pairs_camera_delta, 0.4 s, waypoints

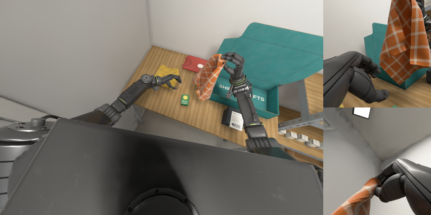R 261 -208 462, -83 -55 6, 15 -32 -94, 0, tips 13 38 102, 17 48 105, 4 45 104, -11 42 102, -23 44 92. L 103 -143 688, 76 45 47, -58 79 20, 35, tips 12 -16 104, 18 -63 105, 3 -63 105, -11 -64 102, -23 -65 92. Base. Camera 1538, 0 -41 -91

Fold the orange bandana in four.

R: position x=-7 y=+2 z=-8 rotation rx=+0.3 ry=-1.0 rz=-2.0 thumb thumb_x=+2 thumb_y=+13 thumb_z=-6 index index_x=-1 index_y=-11 index_z=-5 middle middle_x=+0 middle_y=-3 middle_z=-1 | L: position x=+2 y=+4 z=-11 rotation rx=-8.2 ry=+3.2 rz=+0.0 grip=+1 thumb thumb_x=+0 thumb_y=+0 thumb_z=+0 index index_x=+0 index_y=+1 index_z=+0 middle middle_x=+0 middle_y=-1 middle_z=+0 ring ring_x=+0 ring_y=+0 ring_z=+0 little little_x=+0 little_y=-1 little_z=+0 | base forward=+0 left=+0 turn_left=+0.0
